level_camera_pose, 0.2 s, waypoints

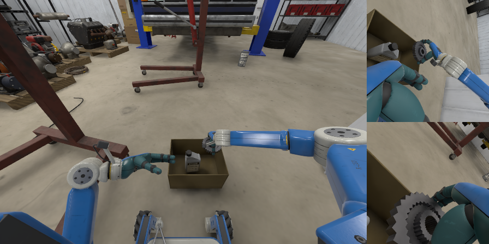R 173 611 462, 5 100 2, -1 -2 100, 96, tips 16 -15 121, 22 113 119, 4 112 123. L -58 371 204, 97 -12 -23, -25 -64 -72, 96, tips 15 12 123, 21 -106 124, 4 -106 125. Base. Head 0 42. Camera 870, 0 67 74, 100 0 0
R543653366505600502499498600096t500500500i500500500m500500500 L486593301597488477475436428096t500500500i500500500m500500500 B500500500 E500500

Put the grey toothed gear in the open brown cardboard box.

R543651366505600502499498600096t498537503i498475506m501480502
